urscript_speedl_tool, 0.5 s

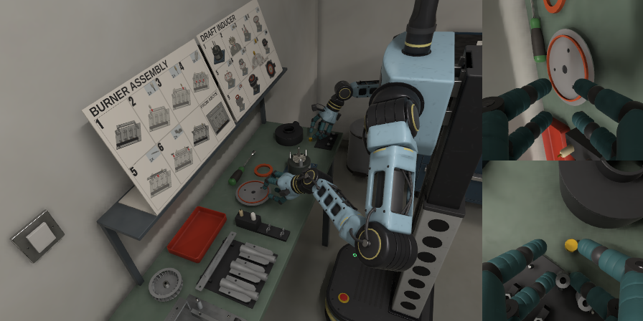R 227 838 1193, -50 87 -7, -14 0 99, 28, tips 19 -22 131, 19 22 131, -19 14 131, -19 -13 131. L 3 783 817, -60 57 55, 43 82 -38, 20, tips 19 18 131, 19 -18 131, -19 -18 131, -19 18 131. Base. Camera 876, -8 62 78, 99 13 0

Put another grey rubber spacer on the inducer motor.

speedl(in_tool([0.141, -0.071, -0.043, -0.08, 0.00, 0.14]), a=5) # right
rq_move(190) # right
set_thumb([0.000, 0.000, 0.000]) # right
set_index([0.000, 0.000, 0.000]) # right
set_middle([0.000, 0.000, 0.000]) # right
set_ring([0.000, 0.000, 0.000]) # right
speedl(in_tool([0.000, 0.000, 0.000, 0.00, 0.00, 0.00]), a=5) # left
rq_move(210) # left
set_thumb([0.000, 0.000, 0.000]) # left
set_index([0.000, 0.000, 0.000]) # left
set_middle([0.000, 0.000, 0.000]) # left
set_ring([0.000, 0.000, 0.000]) # left
set_base([0.000, 0.000, 0.000])
